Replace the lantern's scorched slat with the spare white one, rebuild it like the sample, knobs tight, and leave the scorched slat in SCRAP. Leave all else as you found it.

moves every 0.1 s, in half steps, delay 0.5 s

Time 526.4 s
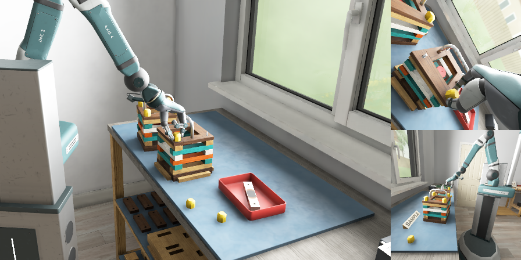C523 R489635562513598486586495551010t515529624i515565624m507543571e411512536

R501496511433416494500
R498500513430408484500t501499501i500497501m500500504
R492502511434408470500t501504500i501499500m500500503
R491502509445422466500t502516496i502487497m499500500
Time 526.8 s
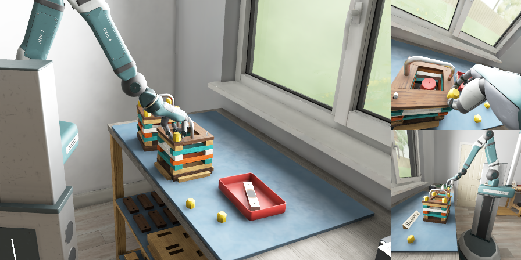C523 R489635562508595531599496486010t513529623i517566625m507543570e412512535

R497500504490484494500t502527491i503478491m500500497
R505498497536552524500t502529489i504475490
R509496491560584531500t502529489i504474489m500500497
R505496488568592524500t503522493i503481493
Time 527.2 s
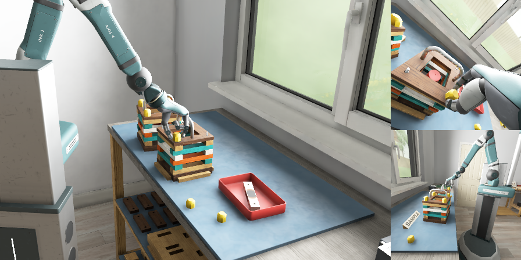C523 R489635562507600495592495538015t515525624i515567625m507543572e411512536

R500498488572592511500t503507499i499492498m500500501
R499498487566578500500t503498500i498501500
R500496496513516499500t503497500i498502499
R503496505457450501500i499501499
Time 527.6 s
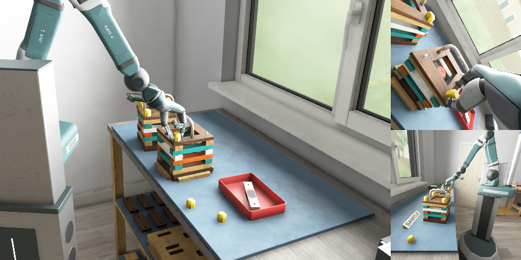C523 R489635562514598486586495551010t515529623i516564624m507543571e411512536

R501496511433416494500i499499500
R498500513430408484500t501501500i499499500
R492502511434408470500
R490502510441416464500
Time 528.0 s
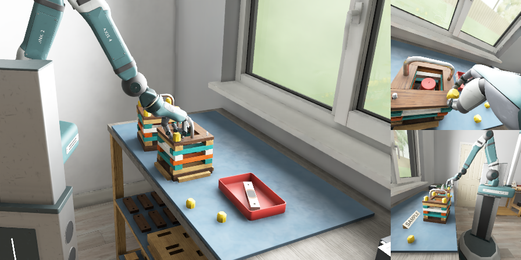C523 R489635562508595531599496486011t513528624i517565625m506543571e412512535

R492502507463448475500t500502500
hold
R499500503
R499500503500500500500i500499500
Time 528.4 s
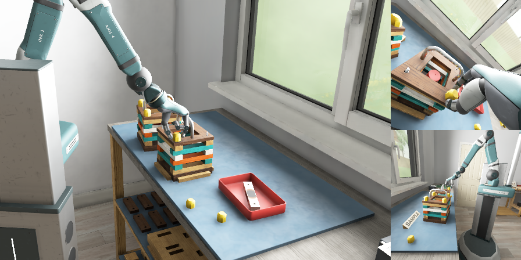C523 R489635562508600495592495538014t515525624i516567625m507543571e411512536

Rt499503500
Rt499500500i500498501m500500503
R502500499t500505499i500499500
R504500498505508504500t501514496i501490497m500501500
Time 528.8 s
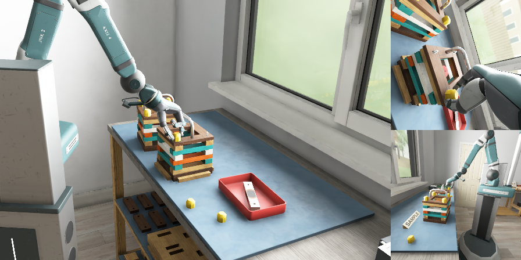C523 R489635562531591475569496572014t516526624i515567624m507543571e411512537

R509500495527538520500i502490497m500500497
R512498493548570533500t501513497i502490497
R510496490561586533500t502514497i502489497m500500497
R508498489567592523500t502512498i501491498
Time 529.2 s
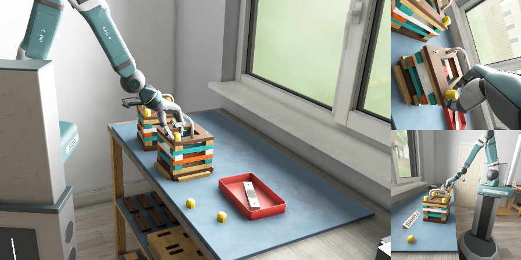C523 R488635563531592475569496572014t515525624i515566625m507543573e411512537

R502500487574592510500t501504499i500497499m500500501
R498500488566578500500t501499500i500502500
R500498496513516499500
R503498505457450501500
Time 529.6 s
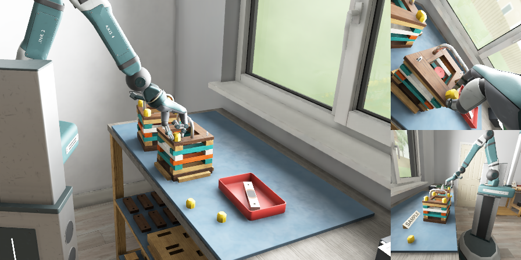C523 R489635562509599491590496543011t514527624i516564624m507543571e411512536

R504498511433416494500
R500498512430408484500t501500500i499498501m499500503
R492500511434408470500t501505499i500499500
R490502510445422466500t501518496i501488497m500501500
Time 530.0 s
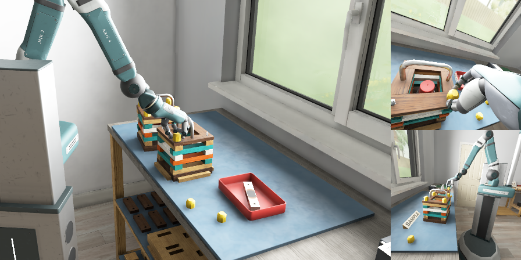C523 R489635562509594532599496485013t514526624i516566625m507543571e412512535

R497500504490484494500t502528491i503478491m500500497
R507498496536552524500t503530489i504475490
R511496492560586531500t503530489i504474489m500500497
R508496489568594524500t503523493i502480493
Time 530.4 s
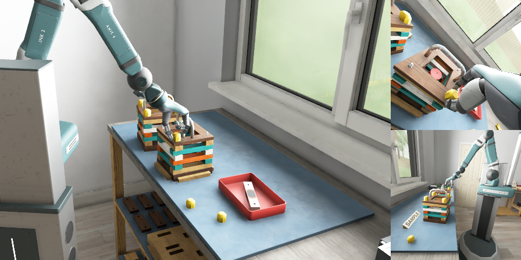C523 R489635562511599489589495546015t515524624i516566625m506543573e412512536

R503498489574594510500t502507498i497493498m500500501
R500500488568580499500t503498500i498502500
R503498496515518499500t503498500i499502500
R503496505457450501500
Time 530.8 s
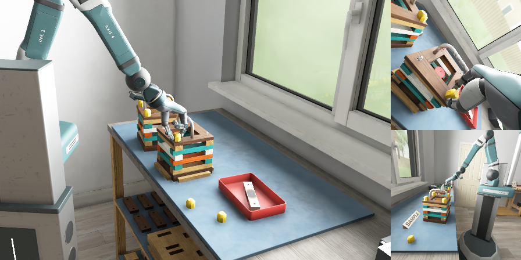C523 R489635562510599491590495544010t514529624i519564624m506543570e411512536

R501496511431416495500
R498498513431408486500i499498501m500500503
R494500510434408472500t500501500
R491502509445422466500i499497500
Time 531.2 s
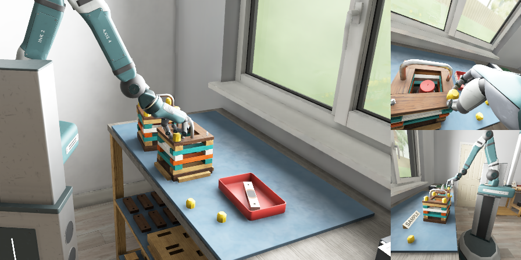C523 R489636562509594532599496485013t513527624i517566625m506543571e413512535

R497502504489484492500t500501500i500499499
R505500497536552524500t501512497i502488496m500500499
R509498491561586533500t502524493i504478492m500500497
R505498488568592524500t502522494i503480493m500500498
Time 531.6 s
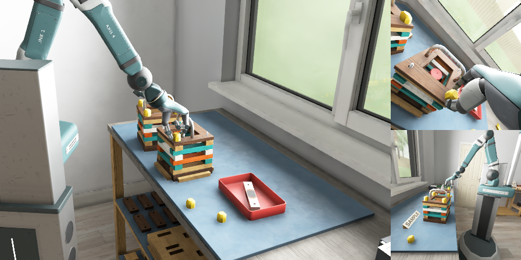C523 R489635562511599489589496546015t515525624i516566625m506543572e411512536

R499500487571592509500t501507499i500495499m500500501
R497500486566578500500t502497500i499503500
R500500496513516499500t501495500i499504500
R503498505455450502500t501496500
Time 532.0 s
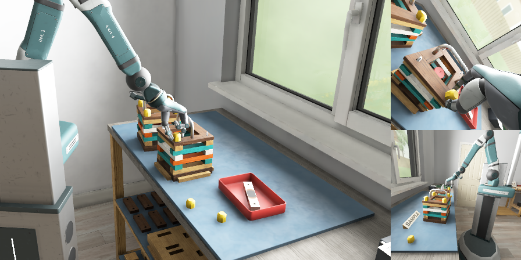C523 R489635562509599491590495543013t515526624i516563625m506543573e411512536

R501496511431416495500
R498498513430408484500t501507500i500497500m500500501
R492500511434408470500t500511500
R491502509445422466500
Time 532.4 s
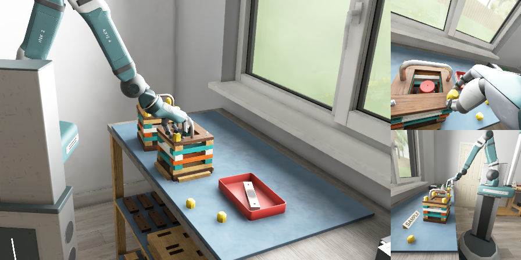C523 R489635562509594533599496484014t514526624i516566625m506543573e412512535

R497500504490484494500t500504499i500496499
R507498496536552524500t501515495i503484495m500500498
R510498492560584531500t503525490i505474490m500500497
R506498490567592523500t503523492i504478492
